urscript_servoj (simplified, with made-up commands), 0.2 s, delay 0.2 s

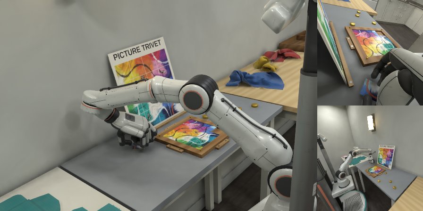R joints -25 44 61 -75 127 111, 673 126 831, 21 -16 -96, -58 -81 1, 29, tips 23 31 156, 23 102 157, 9 62 105, -14 57 94, -30 56 84. Torso joints 334. Base. Camera -380 777 1528, 74 -54 -40, -62 -78 -8
servoj([-0.4332, 0.7764, 1.0640, -1.3046, 2.2195, 1.9402])
rq_move(201)
set_thumb([0.023, 0.031, 0.156])
set_index([0.023, 0.102, 0.157])
set_middle([0.009, 0.062, 0.105])
set_ring([-0.014, 0.057, 0.094])
set_little([-0.030, 0.056, 0.084])
set_torso([0.334])
set_base([0.000, 0.000, 0.0000])

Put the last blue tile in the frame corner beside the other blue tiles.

servoj([-0.4333, 0.7826, 1.0734, -1.2889, 2.1961, 1.9636])
rq_move(214)
set_thumb([0.024, 0.036, 0.155])
set_index([0.024, 0.097, 0.156])
set_ring([-0.014, 0.058, 0.094])
set_little([-0.031, 0.056, 0.084])
set_base([0.000, 0.000, 0.0001])
